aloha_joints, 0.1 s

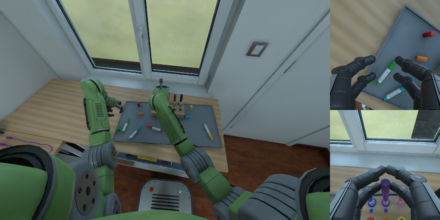R joints -35 -2 62 49 126 68 -70, 681 67 205, 88 1 -48, 1 -100 0, 0, tips 19 -5 146, 18 8 146, -18 16 146, -18 -15 146. L joints 23 -16 86 42 140 127 -126, 524 360 139, 21 0 -98, 49 -87 11, 35, tips 18 25 147, 18 -25 147, -18 -25 147, -18 25 147. Torso joints 636. Base. Camera 107 7 734, 60 4 -80, 7 -100 0
[0.394, -0.271, 1.509, 0.737, 2.439, 2.214, -2.204, 0.27, 0.018, 0.025, 0.147, 0.018, -0.025, 0.147, -0.018, -0.025, 0.147, -0.018, 0.025, 0.147, -0.603, -0.027, 1.074, 0.857, 2.201, 1.182, -1.224, 0.00, 0.019, -0.005, 0.146, 0.018, 0.008, 0.146, -0.018, 0.016, 0.146, -0.018, -0.015, 0.146, 0.636, 0.000, 0.000, 0.000]

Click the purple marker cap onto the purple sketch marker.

[0.394, -0.270, 1.509, 0.737, 2.439, 2.214, -2.203, 0.28, 0.018, 0.025, 0.147, 0.018, -0.025, 0.147, -0.018, -0.026, 0.146, -0.018, 0.025, 0.147, -0.604, -0.027, 1.067, 0.858, 2.198, 1.174, -1.215, 0.00, 0.019, -0.003, 0.145, 0.018, 0.004, 0.144, -0.018, 0.011, 0.145, -0.018, -0.011, 0.145, 0.635, 0.000, 0.000, 0.000]
